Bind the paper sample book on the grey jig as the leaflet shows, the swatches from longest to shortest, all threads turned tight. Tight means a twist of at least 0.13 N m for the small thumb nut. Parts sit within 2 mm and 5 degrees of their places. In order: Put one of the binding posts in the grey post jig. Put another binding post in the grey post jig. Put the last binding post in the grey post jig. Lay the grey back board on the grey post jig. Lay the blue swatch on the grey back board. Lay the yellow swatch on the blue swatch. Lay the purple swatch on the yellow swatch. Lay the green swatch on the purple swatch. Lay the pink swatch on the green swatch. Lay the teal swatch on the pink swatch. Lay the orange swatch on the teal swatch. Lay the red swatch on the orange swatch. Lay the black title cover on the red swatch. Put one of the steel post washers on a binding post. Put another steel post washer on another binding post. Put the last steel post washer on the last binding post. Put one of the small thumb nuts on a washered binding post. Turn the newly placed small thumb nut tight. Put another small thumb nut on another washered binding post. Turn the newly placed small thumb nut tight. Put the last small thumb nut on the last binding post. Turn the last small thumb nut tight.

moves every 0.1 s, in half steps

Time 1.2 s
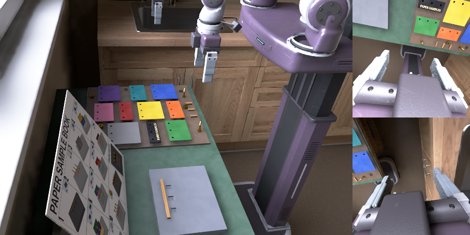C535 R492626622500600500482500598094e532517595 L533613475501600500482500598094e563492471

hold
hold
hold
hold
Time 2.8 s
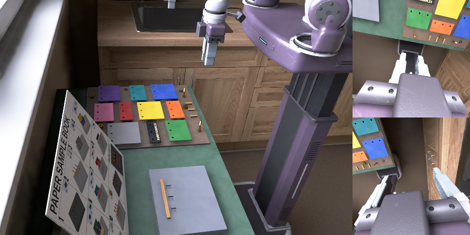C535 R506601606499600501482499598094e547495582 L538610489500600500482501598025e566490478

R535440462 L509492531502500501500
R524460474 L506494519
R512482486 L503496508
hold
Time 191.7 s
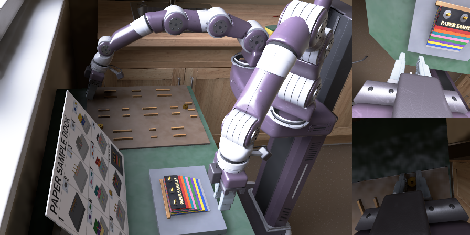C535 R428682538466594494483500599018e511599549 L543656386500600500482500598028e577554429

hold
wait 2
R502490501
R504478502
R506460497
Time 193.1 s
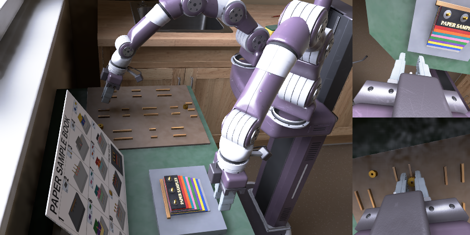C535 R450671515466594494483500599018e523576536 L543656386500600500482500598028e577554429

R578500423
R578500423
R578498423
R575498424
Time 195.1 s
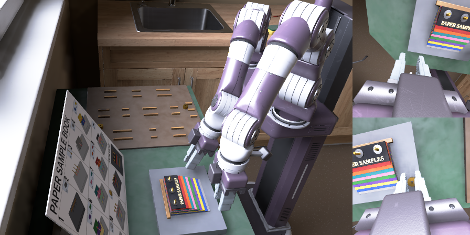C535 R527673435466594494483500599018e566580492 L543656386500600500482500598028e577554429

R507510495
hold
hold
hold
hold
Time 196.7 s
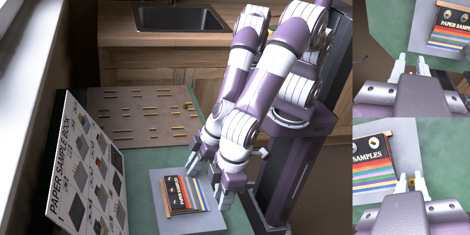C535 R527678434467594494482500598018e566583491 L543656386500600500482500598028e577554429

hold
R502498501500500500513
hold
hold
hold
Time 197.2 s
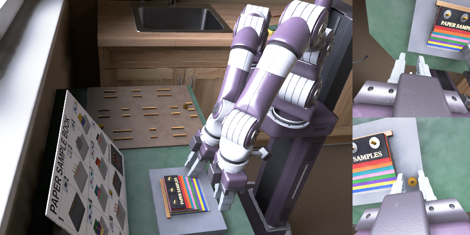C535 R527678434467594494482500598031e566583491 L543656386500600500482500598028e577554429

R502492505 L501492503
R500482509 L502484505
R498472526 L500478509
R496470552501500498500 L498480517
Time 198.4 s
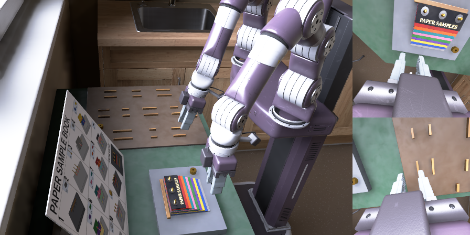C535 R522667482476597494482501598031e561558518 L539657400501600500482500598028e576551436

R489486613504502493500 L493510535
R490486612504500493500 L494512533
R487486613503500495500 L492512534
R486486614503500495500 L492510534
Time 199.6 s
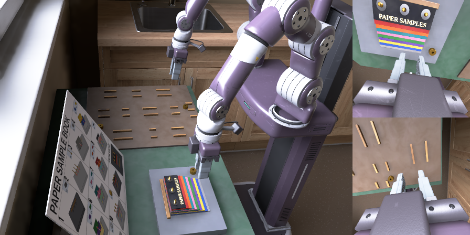C535 R514659553490599497482502598031e558544555 L534665421501600500482500598028e571553443

R488486615504502493500 L493512535
R488486615504502493500 L494512533
R489486613505500494500 L494512533
R488488611505500494500 L492512532
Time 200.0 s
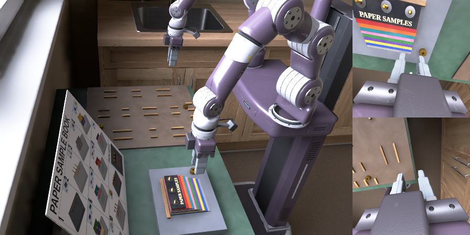C535 R511656577495600498483502598031e556545565 L532668428501600500482500598028e569554446

R489486609504500493500 L493510530
R488486611504500493500 L493512530
R491488596 L494514529
R492492572504500497500 L496516521
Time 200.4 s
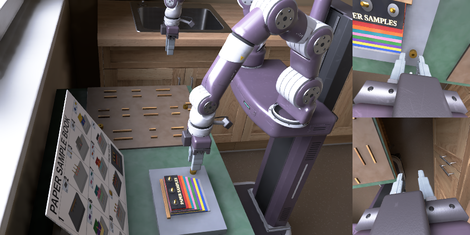C535 R508653598499600498483502598031e553547575 L531671435501600500482501598028e566555449

R496494543504500497500 L501516512
R500496518 L501514503
R502496505 L502508501
L503502499
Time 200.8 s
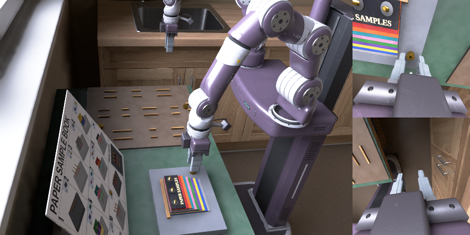C535 R508653602500600499483501598031e552548578 L530674436501600500482500598028e564557449

R502498501
hold
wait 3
R504498497
hold
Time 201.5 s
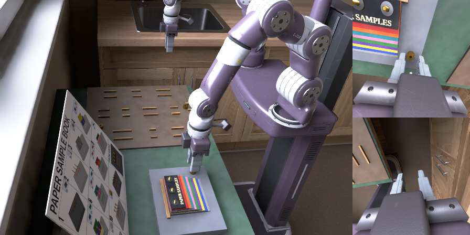C535 R508653602500600500483500598031e552548578 L530674436501600500482500598028e564557449

hold
R501498498
hold
L502500501
L502506501
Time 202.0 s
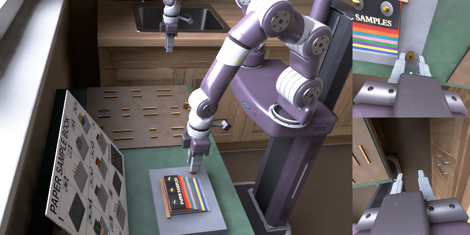C535 R508653602500600500483500598031e552548577 L530674436501600500482500598028e564557449

L503512499
L504520497
L504524497
L503520499
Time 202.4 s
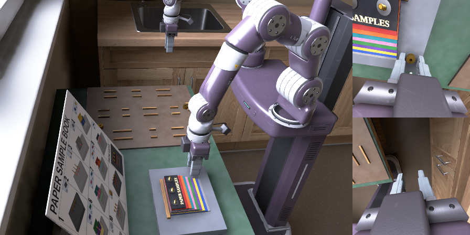C535 R508653602500600500483500598031e552548577 L531678436501600500482500598028e562560447

L501510498501500503500
L503504499
hold
hold
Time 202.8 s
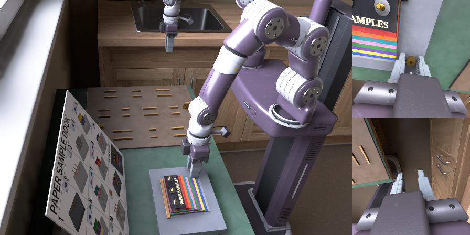C535 R508653602500600500483500598031e552548577 L531680435500600500482500598028e561561447

L502500501500500500472
hold
hold
hold
L503496499
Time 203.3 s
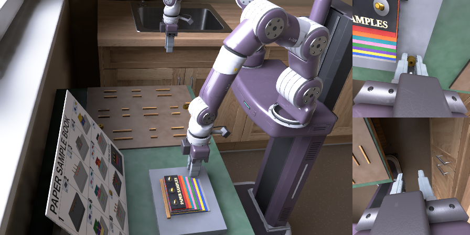C535 R508653602500600500483500598031e552548577 L531680436500600500482500598019e561561447

L503492499
L501484498
L499464497
L496448491
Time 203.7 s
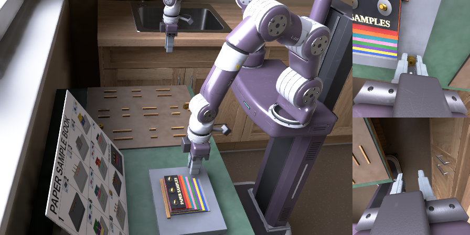C535 R508653602500600500483500598031e552548577 L531676435500600500482500598019e563558448

L487446473
L476450454
L463458436
L457464426
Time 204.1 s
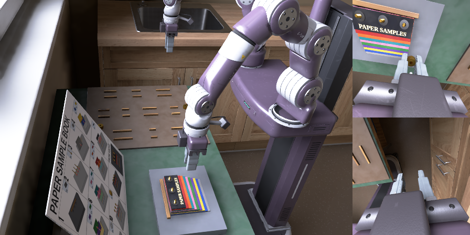C535 R508653602500600500483500598031e552548577 L525666427500600501482499598019e566555445

L454468422
L458472429
L467484447
L476496463
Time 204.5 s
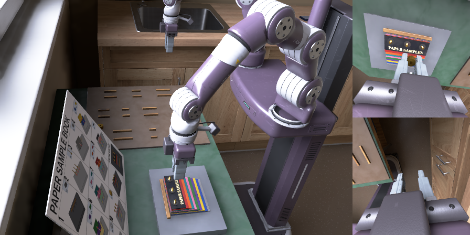C535 R508653602500600500483500598031e552548577 L516660412500600501482499598019e562558439

L487502482
L496506495
hold
hold
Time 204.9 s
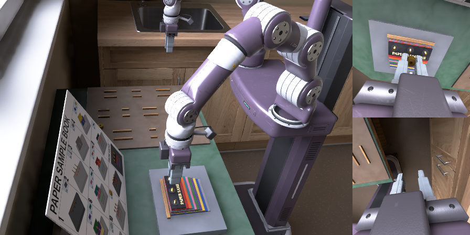C535 R508653602500600500483500598031e552548577 L514661410500600501482499598019e560560437

hold
L503508499
L504518497
L505526498498500499500
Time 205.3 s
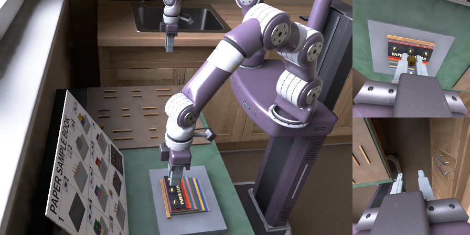C535 R508653602500600500483500598031e552548577 L514663410500600501482499598019e560561437

L505528498
L501522498
L498514499
L498510499
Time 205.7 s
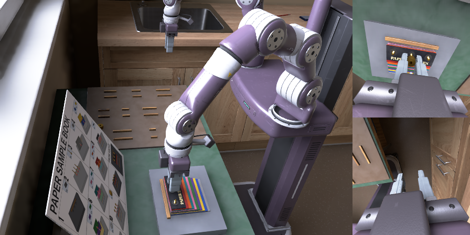C535 R508653602500600500483500598031e552548577 L514668409500600500482500598019e558563436

L498508499
L501506498
L503506499
L502506501
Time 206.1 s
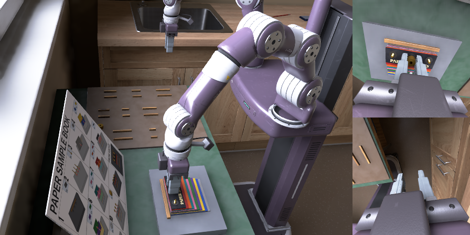C535 R508653602500600500483500598031e552548577 L514670409500600500482500598019e557565435

L502506501
hold
hold
L503500499500548500500
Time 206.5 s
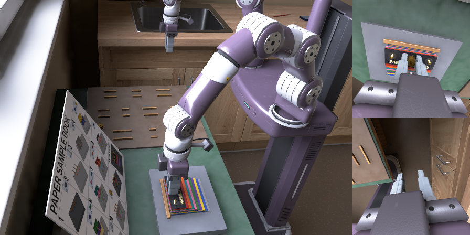C535 R508653602500600500483500598031e552548577 L514671409500600500482500598019e557565435

L503500499500596500500
L503500499498614499500
L503500499498614499500
L503500499498614499500
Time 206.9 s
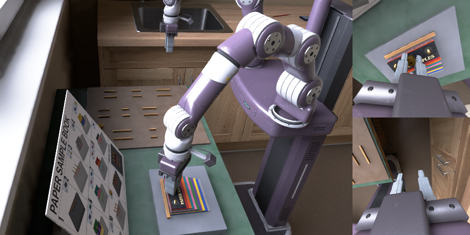C535 R508653602500600500483500598031e552548577 L514671409500600500556500583019e557565435

L503500499498614499500
L503500499498616499500
L501500498500614500500
L501500498500614500500
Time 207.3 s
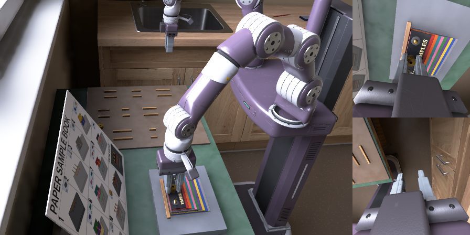C535 R508653602500600500483500598031e552548577 L514671409500600500599500512019e557565435

L501500498498614499500
L501500498497614501500
L501500498499606502500
L501500498500568500500
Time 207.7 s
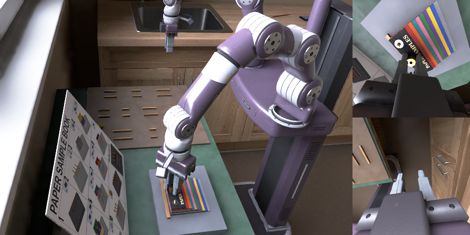C535 R508653602500600500483500598031e552548577 L514671409500600500576500435019e557565435

L501500498500524500500
hold
hold
L501500498499500502510
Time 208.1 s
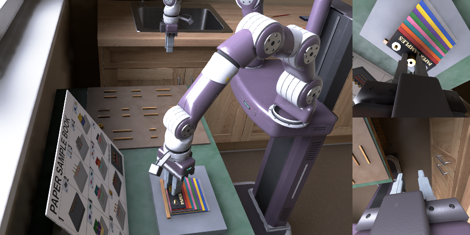C535 R508653602500600500483500598031e552548577 L514671409500600500568500427019e557565435

L500500500499500502508
hold
hold
L503498499500492500500
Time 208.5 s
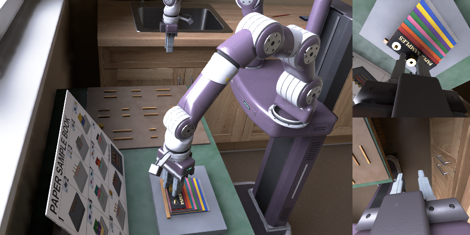C535 R508653602500600500483500598031e552548577 L514671409500600500568500427027e557565435

L503498499500450500500
L503498499500406500500
L502498501500384500500
L502498501500380500500
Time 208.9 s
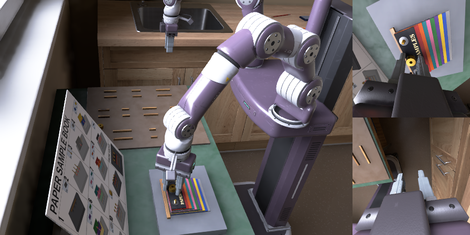C535 R508653602500600500483500598031e552548577 L514671409500600500597500476027e557565435

L502498501500378500500
L502498501502380501500
L502498501502380501500
L503498499500380500500
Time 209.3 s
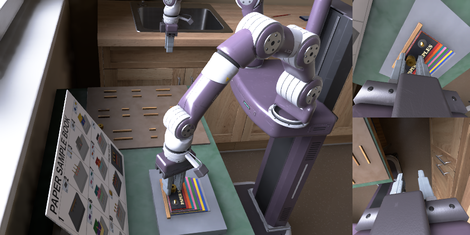C535 R508653602500600500483500598031e552548577 L514671409500600500579500561027e557565435

L503498499500380500500
L502498501500380500500
L502498501500382500500
L502498501499380502500
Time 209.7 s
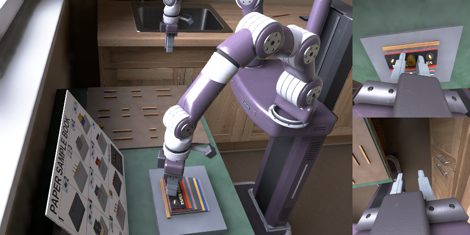C535 R508653602500600500483500598031e552548577 L514671409501600500502500600027e556565435

L503498499501380503500
L503498499502380501500
L500500500502380501500
L500500500500380500500
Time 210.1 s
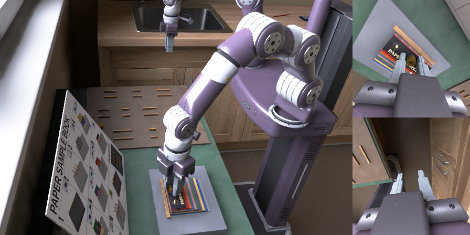C535 R508653602500600500483500598031e552548577 L514671409500600500423500564027e557565435

L502498501500378500500
L502498501499378502500
L503498499501380503500
L503498499501382503500
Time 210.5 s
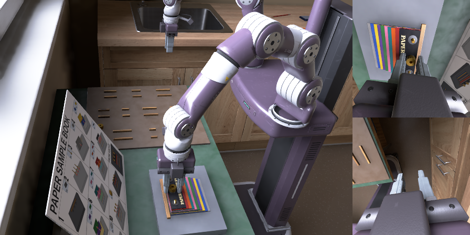C535 R508653602500600500483500598031e552548577 L514671409500600500402500479027e557565435

L502498501500380500500
L502498501500378500500
L502498501501380503500
L503498499501388503474
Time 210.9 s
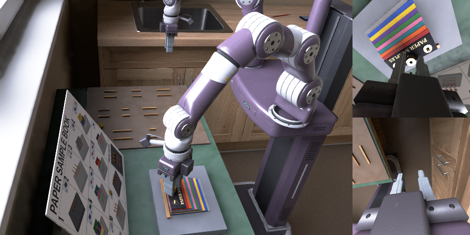C535 R508653602500600500483500598031e552548577 L514671409500600500455500411027e557565435

L503498499500430500500
L500500500500474500500
hold
L500500500500510500500
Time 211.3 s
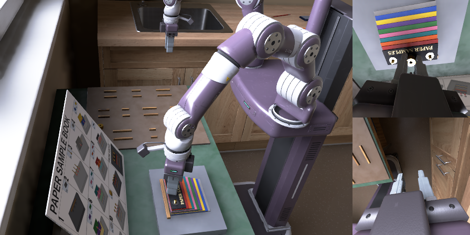C535 R508653602500600500483500598031e552548577 L514671409500600500486500401019e557565435

L500500500500552500500
L502500501500596500500
L502500501500616500500
L502500501500620500500
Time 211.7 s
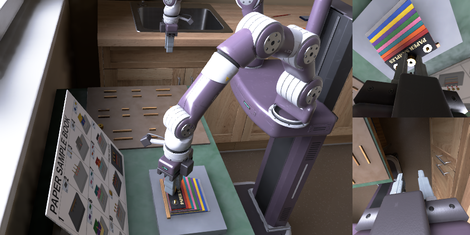C535 R508653602500600500483500598031e552548577 L514671409500600500433500425019e556565435

L502500501500622500500
L502500501500620500500
L502500501500618500500
L502500501500622500500
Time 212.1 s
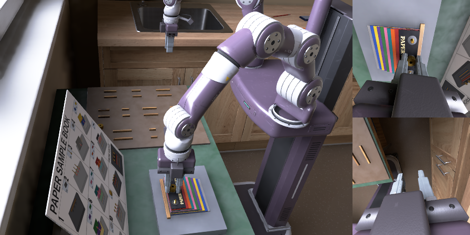C535 R508653602500600500483500598031e552548577 L514671409500600499400500506019e557565435

L502500501501620498500
L502500501501620498500
L502500501500620500500
L502500501500620500500
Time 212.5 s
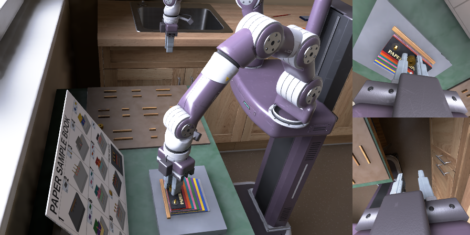C535 R508653602500600500483500598031e552548577 L514671409500600500443500582019e557565435

L502500501500620500500
L502500501500620500500
L502500501498620499500
L502500501498620499500
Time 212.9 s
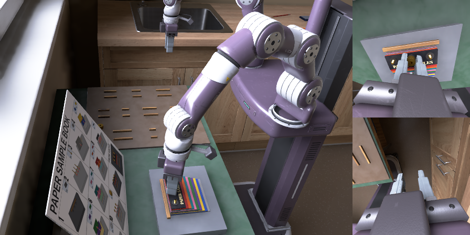C535 R508653602500600500483500598031e552548577 L514671409500600500528500596019e557565435

L503500499501620498500
L503500499501622498500
L503500499500620500500
L502500501498620499500
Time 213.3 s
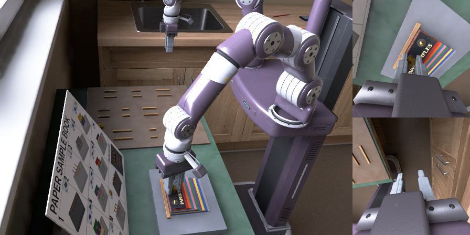C535 R508653602500600500483500598031e552548577 L514671409500600500593500538019e556565435

L502500501498618499500
L503500499500620500500
L503500499500620500500
L503500499500612500500
